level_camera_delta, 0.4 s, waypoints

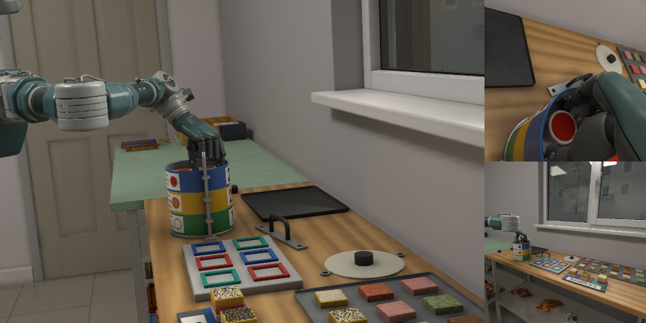R -104 287 1484, 2 100 3, 89 -1 -45, 30, tips 15 16 124, 15 78 126, 6 43 74, -10 40 66, -22 40 58. Base. Camera 1272, -1 18 98, 100 7 0

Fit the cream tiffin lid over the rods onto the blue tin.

R500421501500500500499t499499500i500499500m500500499r500500500l501500501 B500500500
